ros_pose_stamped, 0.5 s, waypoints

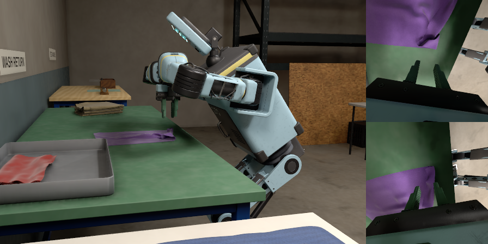R 339 -111 82, 0 1 -100, -100 0 0, 33. L 373 116 123, 1 -1 -100, -100 0 -1, 35. Base. Camera 652 1573 339, -22 -96 -17, -97 22 1
right_pose: {position: {x: 0.3394, y: -0.1108, z: 0.0817}, orientation: {x: -0.706, y: 0.708, z: 0.002, w: 0.006}}
right_gripper: {position: 0.0335}
left_pose: {position: {x: 0.3734, y: 0.1156, z: 0.1229}, orientation: {x: -0.708, y: 0.706, z: -0.007, w: 0.000}}
left_gripper: {position: 0.0355}
base: {forward: 0.0000, left: 0.0000, turn_left: 0.000}

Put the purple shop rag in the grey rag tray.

right_pose: {position: {x: 0.3521, y: -0.1137, z: 0.1262}, orientation: {x: -0.706, y: 0.708, z: 0.002, w: 0.005}}
left_pose: {position: {x: 0.3896, y: 0.1151, z: 0.1403}, orientation: {x: -0.708, y: 0.706, z: -0.007, w: 0.000}}
base: {forward: 0.0000, left: 0.0002, turn_left: 0.000}
